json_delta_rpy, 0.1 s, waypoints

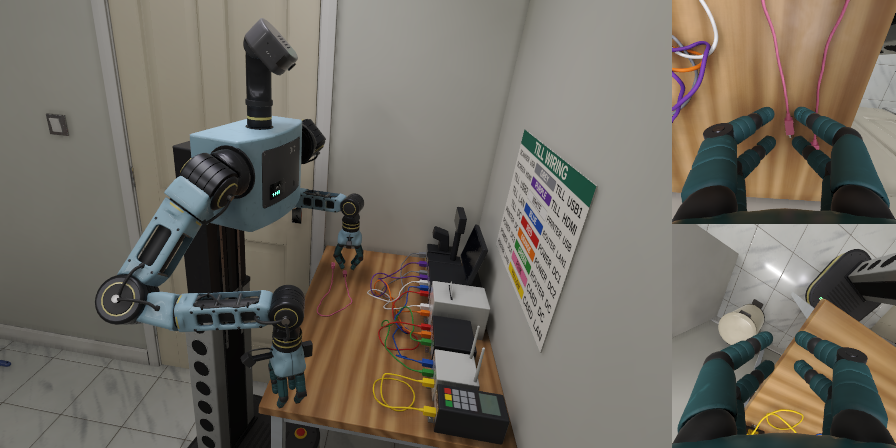R 295 -314 98, 0 0 -100, -68 73 0, 22, tips 18 -19 131, 19 19 131, -19 19 131, -19 -19 131. L 208 318 69, 1 0 -100, -96 -28 -1, 20, tips 19 18 131, 19 -18 131, -19 -17 131, -19 17 131. Base. Camera 593 -903 798, -31 86 -41, 93 36 6

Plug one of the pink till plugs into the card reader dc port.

{"right": {"position": {"x": 0.3, "y": 0.1, "z": -0.1}, "thumb": {"thumb_x": 0.4, "thumb_y": -1.0, "thumb_z": 0.6}, "index": {"index_x": 0.0, "index_y": 0.7, "index_z": 0.2}, "middle": {"middle_x": 0.0, "middle_y": 0.7, "middle_z": 0.6}, "ring": {"ring_x": 0.0, "ring_y": -0.6, "ring_z": -0.2}}, "left": {"position": {"x": -13.4, "y": 4.6, "z": -15.0}, "rotation": {"roll": 0.5, "pitch": 0.3, "yaw": 6.4}, "thumb": {"thumb_x": 0.0, "thumb_y": 0.9, "thumb_z": -0.3}, "index": {"index_x": 0.0, "index_y": -0.4, "index_z": 0.0}, "middle": {"middle_x": 0.0, "middle_y": 0.1, "middle_z": 0.0}, "ring": {"ring_x": 0.0, "ring_y": 1.4, "ring_z": 0.4}}, "base": {"forward": -0.2, "left": -0.1, "turn_left": 0.0}}
